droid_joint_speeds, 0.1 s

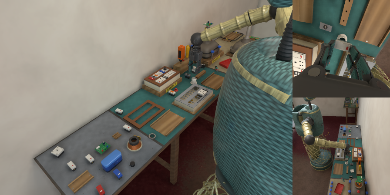R joints 109 52 49 97 -82 -62 -65, 765 -377 125, 2 -1 -100, -97 -24 -2, 45. Torso joints 717. Camera -212 623 933, 68 -40 -61, -55 -84 -6

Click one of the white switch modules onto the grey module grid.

[0.19, 0.05, -0.16, 0.57, -0.19, 0.06, 0.51, 0.69, -0.019]
